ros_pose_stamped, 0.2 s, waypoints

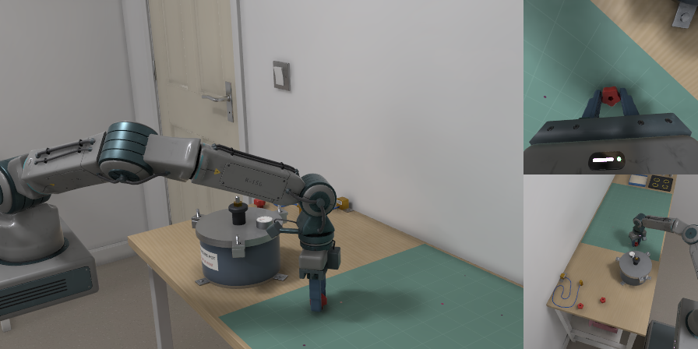R 513 -484 20, 0 -1 -100, 74 68 0, 34. Camera -119 -1379 645, 48 82 -31, 86 -51 -5
pose: {position: {x: 0.5125, y: -0.4844, z: 0.0200}, orientation: {x: 0.402, y: 0.915, z: -0.003, w: 0.002}}
gripper: {position: 0.0338}

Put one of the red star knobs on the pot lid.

pose: {position: {x: 0.5117, y: -0.4841, z: 0.0328}, orientation: {x: 0.398, y: 0.917, z: -0.003, w: 0.002}}
gripper: {position: 0.0278}
